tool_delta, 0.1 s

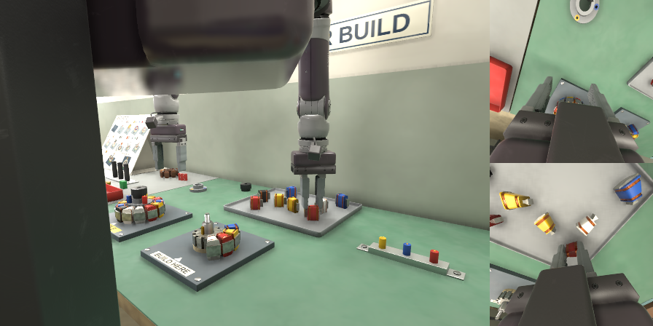R 156 214 666, 0 100 0, 100 0 -1, 23. L -225 149 844, 0 100 0, 91 0 -41, 71. Base. Camera 259, 0 17 99, 100 2 0

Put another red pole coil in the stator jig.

R498497493500500500491 L500500500 B500500500
